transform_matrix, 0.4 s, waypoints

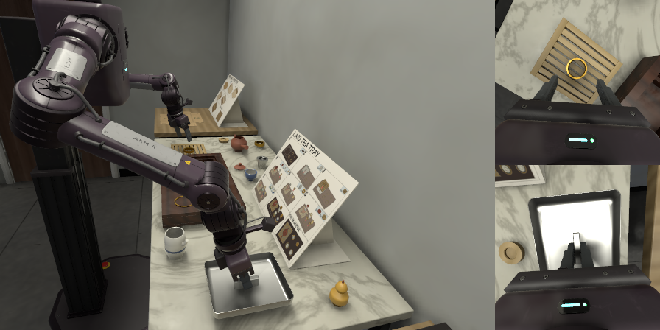R 406 -559 57, 31 0 -95, 0 -100 0, 12. L 335 323 96, 27 15 -95, 50 -87 0, 76. Base. Camera 238 -1038 596, 27 86 -43, 96 -27 7
right matrix: 0.950 -0.004 0.312 0.406 -0.004 -1.000 0.000 -0.559 0.312 -0.001 -0.950 0.057; gripper: 0.012
left matrix: 0.826 0.497 0.268 0.335 0.473 -0.868 0.152 0.323 0.308 0.001 -0.951 0.096; gripper: 0.076
base: 0.000 0.000 0.000

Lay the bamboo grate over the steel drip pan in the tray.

right matrix: 0.951 -0.002 0.309 0.394 -0.002 -1.000 0.001 -0.419 0.309 -0.002 -0.951 0.097; gripper: 0.000
left matrix: 0.826 0.497 0.268 0.335 0.473 -0.868 0.151 0.324 0.307 0.002 -0.952 0.096
